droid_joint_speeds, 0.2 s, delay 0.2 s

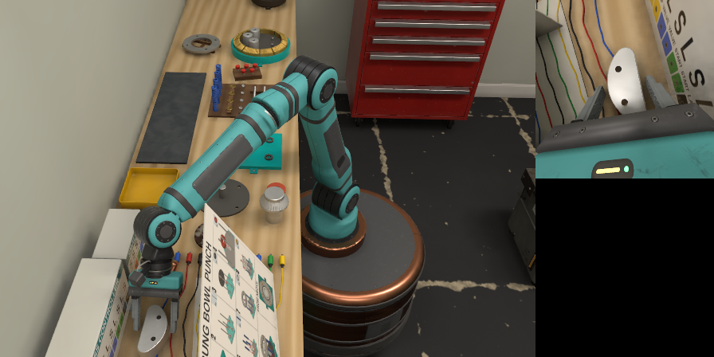R joints -67 16 91 28 47 129, 328 812 37, -13 56 -82, 97 23 0, 72. Camera -96 1352 1061, 22 -71 -67, -95 -30 1

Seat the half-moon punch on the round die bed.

[-0.01, 0.00, 0.00, 0.00, 0.01, 0.01, 0.71]
